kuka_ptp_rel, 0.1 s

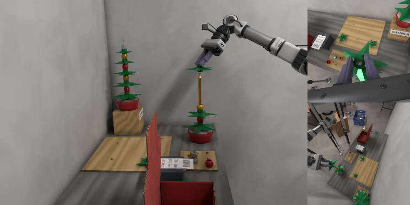R joints 60 90 -63 73 -60 89 -52, 825 -117 346, 23 67 -71, 95 -32 0, 25. Torso joints 662. Base. Camera -64 919 512, 74 -63 -24, -66 -75 -4

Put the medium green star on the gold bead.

PTP_REL {A1 0.06, A2 -0.19, A3 -0.10, A4 0.09, A5 -0.11, A6 -0.09, A7 -0.11}
GRIP(16.0)
